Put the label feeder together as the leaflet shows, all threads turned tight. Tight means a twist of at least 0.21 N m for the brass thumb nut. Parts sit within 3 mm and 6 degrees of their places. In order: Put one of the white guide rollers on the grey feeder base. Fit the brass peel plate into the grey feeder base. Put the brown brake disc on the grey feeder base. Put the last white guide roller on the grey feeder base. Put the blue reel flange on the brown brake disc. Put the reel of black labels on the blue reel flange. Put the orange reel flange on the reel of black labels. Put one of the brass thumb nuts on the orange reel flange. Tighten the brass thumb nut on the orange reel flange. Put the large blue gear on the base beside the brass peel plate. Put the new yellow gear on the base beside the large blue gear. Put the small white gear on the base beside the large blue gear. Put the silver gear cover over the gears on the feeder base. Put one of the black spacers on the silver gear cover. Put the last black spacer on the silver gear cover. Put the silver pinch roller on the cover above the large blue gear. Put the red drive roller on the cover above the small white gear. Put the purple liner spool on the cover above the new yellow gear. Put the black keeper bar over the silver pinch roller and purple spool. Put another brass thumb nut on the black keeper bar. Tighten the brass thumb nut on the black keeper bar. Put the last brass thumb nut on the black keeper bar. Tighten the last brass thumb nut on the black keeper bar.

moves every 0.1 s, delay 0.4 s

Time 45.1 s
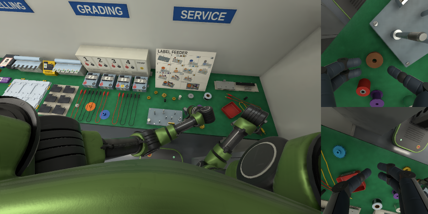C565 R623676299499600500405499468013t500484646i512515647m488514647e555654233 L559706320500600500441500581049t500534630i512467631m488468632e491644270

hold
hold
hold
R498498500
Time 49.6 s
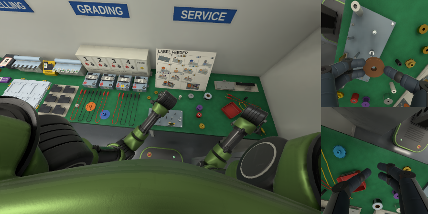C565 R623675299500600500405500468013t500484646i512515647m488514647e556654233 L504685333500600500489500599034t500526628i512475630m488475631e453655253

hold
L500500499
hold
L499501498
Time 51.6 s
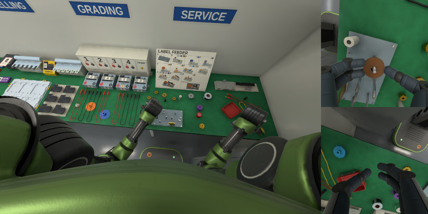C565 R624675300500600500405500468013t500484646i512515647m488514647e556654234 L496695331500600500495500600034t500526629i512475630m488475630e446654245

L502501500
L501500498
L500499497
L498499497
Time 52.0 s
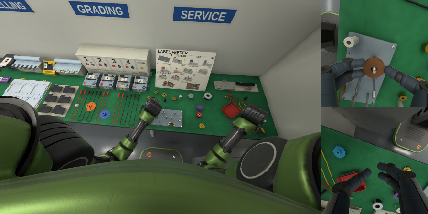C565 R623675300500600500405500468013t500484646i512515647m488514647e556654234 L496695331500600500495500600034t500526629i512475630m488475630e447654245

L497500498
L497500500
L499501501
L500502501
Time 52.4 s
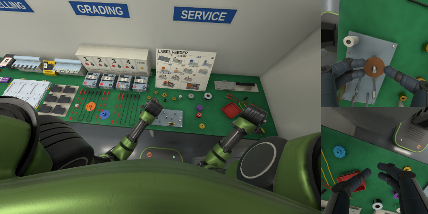C565 R623675300500600500405500468013t500484646i512515647m488514647e556654233 L496695330500600500495500600034t500527629i512476630m488476630e446654245

L500503499
L500503498
hold
L500501499
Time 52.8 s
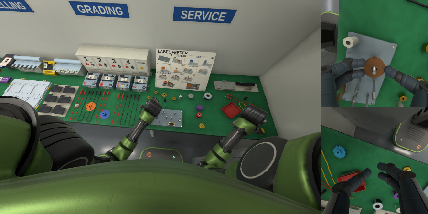C565 R623675300500600500405500468013t500484646i512515647m488514647e556654234 L496696331500600500495500600034t500527629i512476630m488475630e446654245

hold
hold
hold
L499506499500501499500
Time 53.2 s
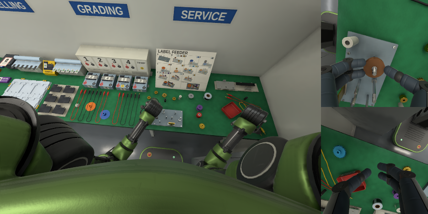C565 R623675300500600500405500468013t500484646i512515647m488514647e556654234 L496697331500600500495500600034t500527629i512476630m488475630e446654245

L499513500
L499519499
L500520499
L500521499
L500519499
L499513499
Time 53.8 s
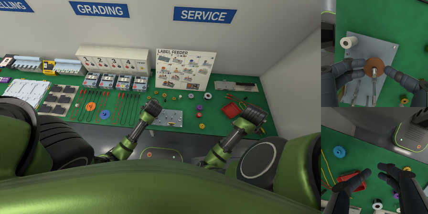C565 R623675300500600500405500468013t500484646i512515647m488514647e556654234 L496701331500600500495500600034t500527629i512476630m488475630e446654244

L499506499
hold
hold
R485503511500495500500t500496500i500504500m500504500 Lt500493498i500504499m500505499
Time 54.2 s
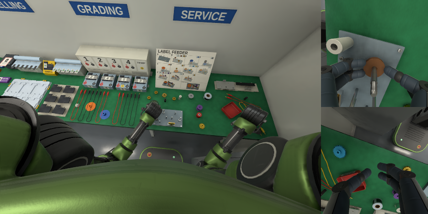C565 R623675300500600500405500468013t500484646i512515647m488514647e556654234 L496707331500600500495500600034t500527629i512476630m488475630e446654244

R470507524500490500500t500489500i500511500m500511500 L500498499t500498499i500502499m500502499
R456510536500485500500i500510500m500510500 L499497499t500501500i500499500m500499500
R450511540500483500500 L499493499t500502500i500498500m500498500
R448512542500482500500 L497481500t500503500i500497500m500497500
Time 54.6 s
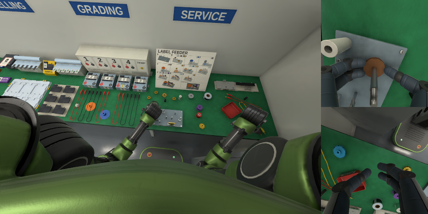C565 R623675300500600500406500467014t500484646i512515647m488515647e556654233 L496708331500600500495500600034t500527629i512476630m488475630e446654244

R447512543501482500500 L494468500500499500500t500503500i500497500m500497500
R447512544501482501500 L484459502500496500500i500496500m500497500
R447512544501482501500 L472458504500493500500
R446512544501482501500 L458466507500490500500m500498500
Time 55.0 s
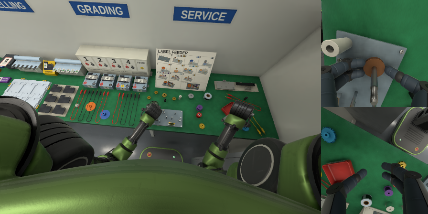C565 R607679314500600499414500449034t500474646i512525647m488525647e558654232 L496705331500600500495500600038t500529629i512474630m488473630e446654244

R446512543501482501500 L449476508500488500500
R446512544501482501500 L444487509500486500500
R447512544501482501500 L442494509500485500500
R447512544500482500500 L441499510500485501500
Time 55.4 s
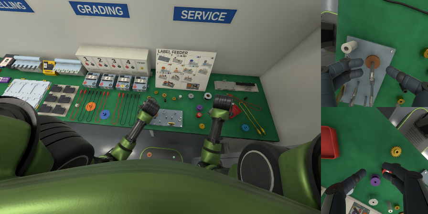C565 R591683328501600499425500434034t500474646i512525647m488525647e561655237 L490693332501600500490500600043t500531629i512470630m488471630e446654242

R447512544500482500500 L442503509500485501500
R447512544501482500500 L448509508500487501500
R448512542501482501500 L458514506500489501500
R454510538501484501500 L474512504
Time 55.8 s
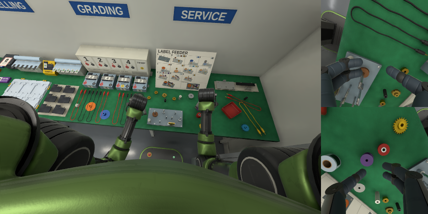C565 R573688343500600500441500419034t500474646i512525647m488525647e562654248 L471688336502600500474501596044t500531629i512470630m488470630e448654239

R462508531501487501500 L488506501
R476505520501492501500
hold
hold
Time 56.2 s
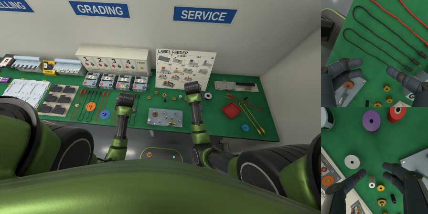C565 R555693359501600500460500408034t500474646i512525647m488525647e559652260 L454692339501600499459501591044t500531629i512470630m488470630e451654239

hold
R501499499500500500500
R500501499 L500500499
R501512499
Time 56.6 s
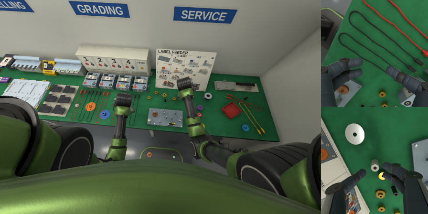C565 R546694366500600500469500405034t500474646i512525647m488525647e557651265 L452693339501600500458501591044t500531629i512470630m488470630e451654238

R501523498
R502526498
R501520498
R501511499
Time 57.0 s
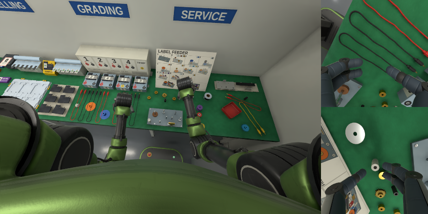C565 R546695366500600500469500405034t500474646i512525647m488525647e557651265 L452693339500600500458500591044t500531629i512470630m488470630e451654238

hold
hold
hold
hold
